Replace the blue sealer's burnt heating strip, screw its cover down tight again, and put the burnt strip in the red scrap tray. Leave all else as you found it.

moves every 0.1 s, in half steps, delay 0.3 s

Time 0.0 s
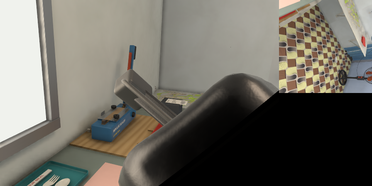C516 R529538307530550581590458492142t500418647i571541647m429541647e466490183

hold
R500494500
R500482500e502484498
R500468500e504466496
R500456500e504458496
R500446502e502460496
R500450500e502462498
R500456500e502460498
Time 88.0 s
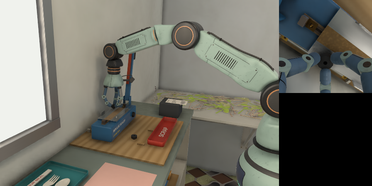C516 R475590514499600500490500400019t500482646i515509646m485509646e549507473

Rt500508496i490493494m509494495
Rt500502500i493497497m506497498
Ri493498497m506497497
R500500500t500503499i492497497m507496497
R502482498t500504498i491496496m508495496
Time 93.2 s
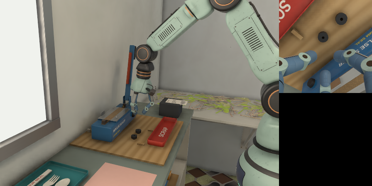C516 R504585490488599505401488508030t500477647i520511647m480511647e576473455

R462518538496512498500
R481524521
R492522508
R498512502
hold
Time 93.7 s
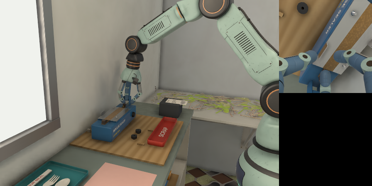C516 R491581503487599504405486529030t500477647i520511647m480511647e568481462

hold
hold
R500522500500500502500t500503499i496498499m504498499
R500542500t500507497i491495496m509495496
R500544502t500503499i496498498m504498498
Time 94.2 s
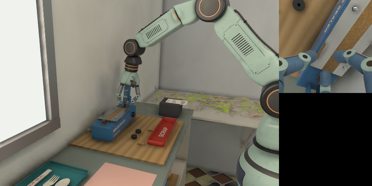C516 R490584504487599504405486529030t500477647i520511647m480511647e566482463

R500534500t500506498i493496497m507496497
R500518500t500498502i504502502m496502502
R500506500
hold
hold
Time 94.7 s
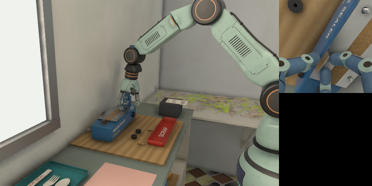C516 R490593504486599504405486529015t500483645i513507644m487507644e563485465

Rt500505500i496498501m503498501
hold
Rt500506500i496498500m504498500
Rt500505500i494497500m505497500
Rt500505500i495497500m505497500
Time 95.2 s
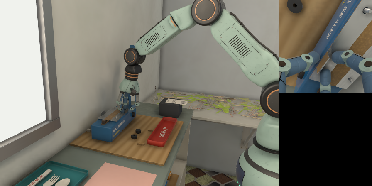C516 R490593504486599504405485529021t500482647i516509647m483509647e563485465

Rt500506500i495497500m505498500
Rt500501499i495496499m505497499
Rt500500499i495496499m505497499
R500502500i495497499m505497499
Ri496497500m505497500
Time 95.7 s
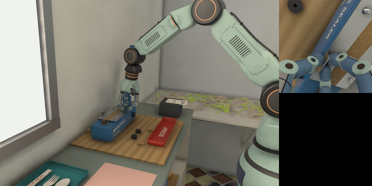C516 R490593504486599504405485529006t500489648i509506647m490506647e563485465

Rt500514493i484491489m515491489
Rt500526484i470483473m529483473
Rt500534474i462478456m537479456
Ri464479458m536479459
Ri463479458m537479459
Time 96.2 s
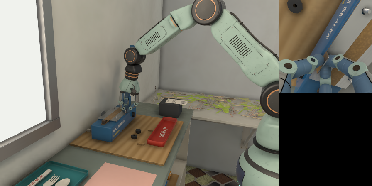C516 R490593504486599504405485529000t500490646i505503647m494503646e563485465

Ri464479459
hold
R500496500t500531476
R500484500
R500470500
R500460500
R502458500
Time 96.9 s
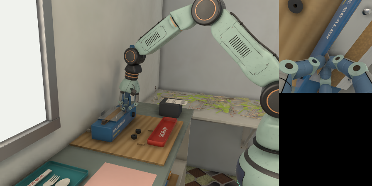C516 R490592504486599504405486529000t500492645i504503645m495503645e563485465

R502472500500502500500
hold
hold
hold
R512484505
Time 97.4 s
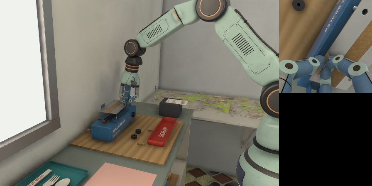C516 R490584504486599504406485530000t500492645i504503645m495503645e566482463

R528470509
R559472521
R584484533500498500500
R600490547500494500500
R603496562500488500500
R592504581498482498500
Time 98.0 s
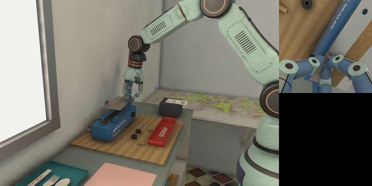C516 R497580506486599504406485530000t500492645i504503645m495503645e571478463

R573516594498480498500
R550552583498478500500
R529584560500478500500
R512600533500480500500
R499596514500484500500
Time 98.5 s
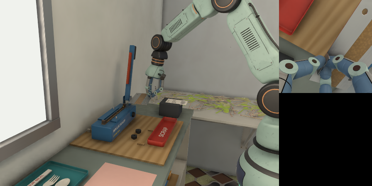C516 R521580525485599501403485518000t500492645i504503645m495503645e581475468

R498584504
R498564500
R500546500
R500530500
R500516498500498500500
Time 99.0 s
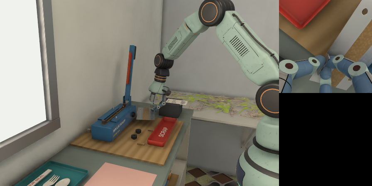C516 R524603533485599498401485503000t500492645i504503645m495503645e574486481

hold
hold
hold
Rt500501495i493496494m506496495
Rt500488496i506503501m495503501
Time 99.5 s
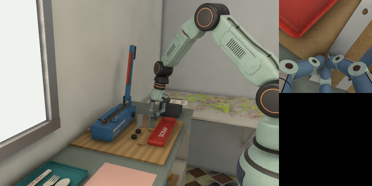C516 R524611533485599498401485502000t500492645i504503645m495503645e572489484

Rt500488496
Rt500487496
Rt500490503
Rt500496505
Rt500500505
Rt500502503
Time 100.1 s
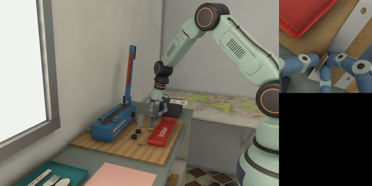C516 R524611533485599498401485502012t500479641i510505646m491505646e572489484

hold
Rt500501501
Rt500502501
Rt500502501
hold
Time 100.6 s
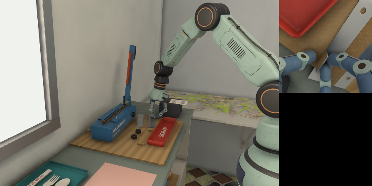C516 R524610533485599498401485502015t500476647i510506646m490506646e572489484

R496500502
R494494502t500500499
R496472500t500499499
R498444498500504500500t500498499
R500416498500516500500
R494398494498532498500t500499500
R475398475498548496500
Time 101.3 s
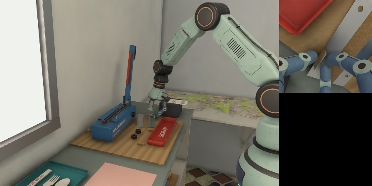C516 R524608533485599498401485502015t500477647i510506646m490506646e573488483

R455410452498560494500
R436446428496568494500
R422476416498574494500
R419496412500578496500
R419500410500582498500
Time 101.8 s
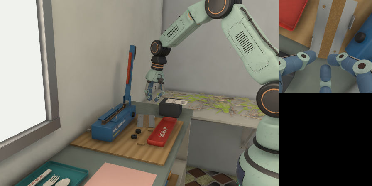C516 R519584528488599502407488535016t500475646i510506646m490506646e578478472

R419500408502582500500
R417500407504582500500
R417502409504578502500
R417502409504574502500
R420502414504566502500
